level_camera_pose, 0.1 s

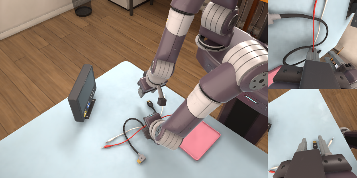R 47 703 619, -18 92 36, 89 0 46, 42. L 54 726 479, -18 73 66, -42 -66 62, 3. Base. Camera 762, 0 74 67, 100 1 0
R512676405482592536589500546042 L513682370482573566458434562003 B500500500

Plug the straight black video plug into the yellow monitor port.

R512677404482592535589500546042 L513682370482573566458434562000
